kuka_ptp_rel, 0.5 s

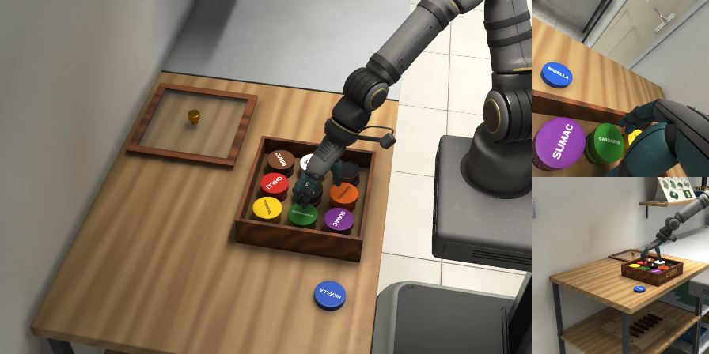R joints -113 -32 -89 131 -37 19 -3, 402 163 921, 0 -1 -100, 65 76 -1, 76, tips 12 -5 105, 18 83 105, 3 84 105. Torso joints 517. Base. Camera 323 1064 1887, 14 -68 -72, -98 -20 -1

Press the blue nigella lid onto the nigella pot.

PTP_REL {A1 -41.49, A2 11.25, A3 -25.29, A4 -5.94, A5 -1.63, A6 -4.39, A7 21.52}
GRIP(75.2)
